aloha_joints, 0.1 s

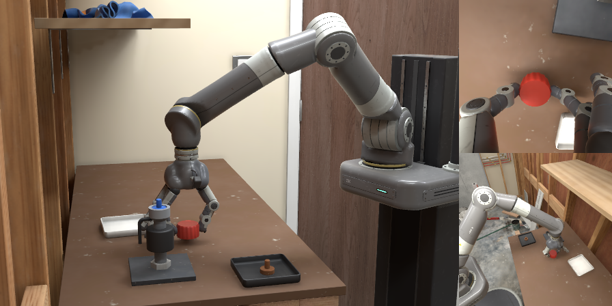R joints -21 47 -49 96 23 67 -45, 624 -136 46, 0 0 -100, 96 -27 0, 50, tips 0 -39 175, 30 104 172, 0 35 177, -30 108 170. Torso joints 741. Base. Camera 1327 1165 547, -53 -82 -21, -84 54 0
[-0.361, 0.816, -0.851, 1.672, 0.402, 1.162, -0.788, 0.33, 0.000, -0.039, 0.175, 0.030, 0.104, 0.172, 0.000, 0.035, 0.177, -0.030, 0.108, 0.170, 0.741, 0.000, 0.000, 0.000]

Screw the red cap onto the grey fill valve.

[-0.385, 0.749, -0.874, 1.647, 0.314, 1.227, -0.861, 0.23, 0.000, -0.019, 0.170, 0.030, 0.098, 0.175, 0.000, 0.005, 0.168, -0.030, 0.108, 0.170, 0.741, 0.000, 0.000, 0.000]
